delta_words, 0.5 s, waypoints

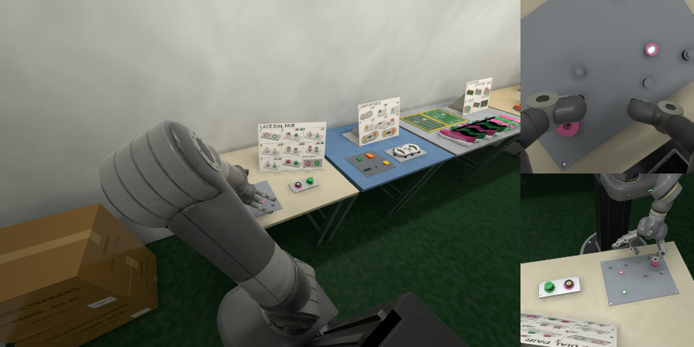R -64 690 524, 11 92 37, 96 -1 -28, 37, tips 0 -31 158, 30 125 157, 0 29 160, -30 125 157. Camera 777, 0 70 72, 100 0 0

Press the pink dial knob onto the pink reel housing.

R left 62 down 33 near 29 tipnear 19 ccw 1 tipleft 6 open 1t500500500i500500500m500500500r500501500
